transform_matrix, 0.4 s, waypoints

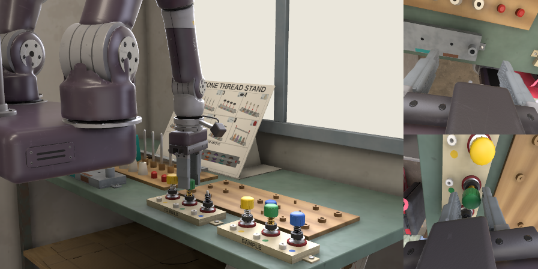R 373 -27 71, -1 0 -100, 94 35 -1, 36. L 396 311 190, 0 0 -100, 0 -100 0, 94. Base. Camera -360 -944 385, 63 75 -17, 76 -65 -1
right matrix: -0.353 0.936 -0.008 0.373 0.936 0.353 -0.001 -0.027 0.002 -0.008 -1.000 0.071; gripper: 0.036
left matrix: 1.000 0.000 -0.002 0.396 0.000 -1.000 -0.001 0.311 -0.002 0.001 -1.000 0.190; gripper: 0.094
base: 0.000 0.000 0.000

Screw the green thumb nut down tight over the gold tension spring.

right matrix: -0.965 0.263 -0.007 0.373 0.263 0.965 -0.004 -0.027 0.006 -0.006 -1.000 0.071; gripper: 0.000
left matrix: 1.000 0.000 -0.003 0.396 0.000 -1.000 -0.001 0.311 -0.003 0.001 -1.000 0.190
